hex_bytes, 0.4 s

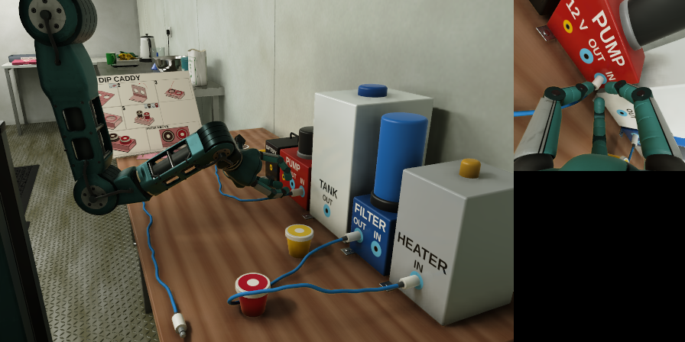R 61 376 931, 80 50 33, 56 -43 -71, 21, tips 0 -19 153, 16 9 152, -16 9 152. Base. Camera 450, 0 35 94, 100 0 0

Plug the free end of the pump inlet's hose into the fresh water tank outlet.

A24510688A3C8A3655DCC800800800800800800800800800800800800
